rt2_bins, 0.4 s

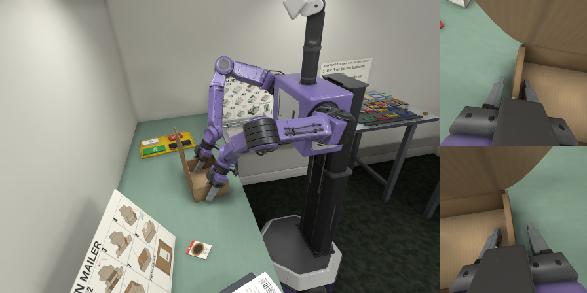R 543 -154 826, 55 3 -84, 15 -99 6, 56. L 509 78 826, 52 12 -85, 14 -99 -5, 40. Base. Camera 554 898 1555, -12 -85 -51, -98 18 -7

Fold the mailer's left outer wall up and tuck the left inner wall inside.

0 128 127 127 124 128 128 103 128 129 127 132 129 129 147 128 128 128
